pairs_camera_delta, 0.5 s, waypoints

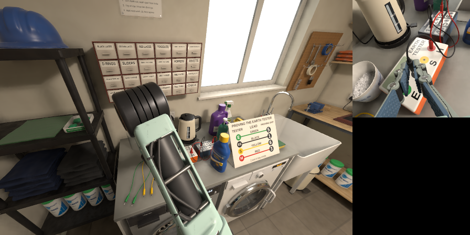R 6 217 794, 42 14 90, 86 25 -44, 11. Base. Camera 1605, 0 -87 -50

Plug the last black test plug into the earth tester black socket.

position x=+2 y=+7 z=+4 rotation rx=+0.0 ry=+0.2 rz=-0.4 grip=-11 | base forward=+0 left=+0 turn_left=+0.0
